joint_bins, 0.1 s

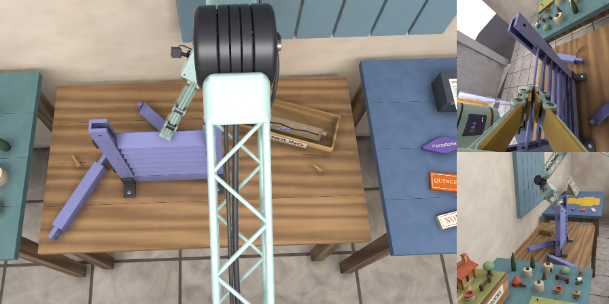R joints 11 57 84 30 84 87, 741 39 324, -51 61 -61, 70 -13 -71, 5. Torso joints 209. Camera 215 -14 1428, 36 -8 -93, -22 -98 0

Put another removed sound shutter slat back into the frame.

128 128 128 128 128 128 21 128
